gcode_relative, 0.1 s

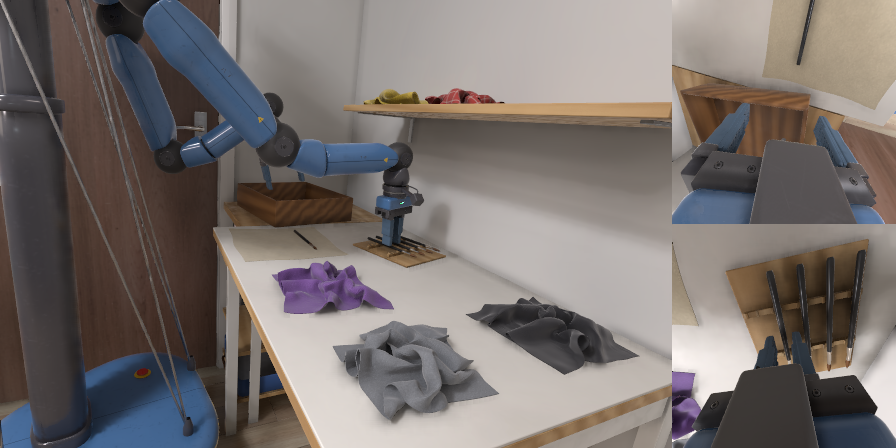R 659 -290 40, 7 1 -100, 99 12 7, 24. L 489 29 148, 25 -4 -97, -96 14 -26, 94. Base. Camera -46 -1047 336, 55 80 -25, 83 -54 8

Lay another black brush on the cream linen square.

T1 G91 G1 X0.1 Y0.4 Z-3.5
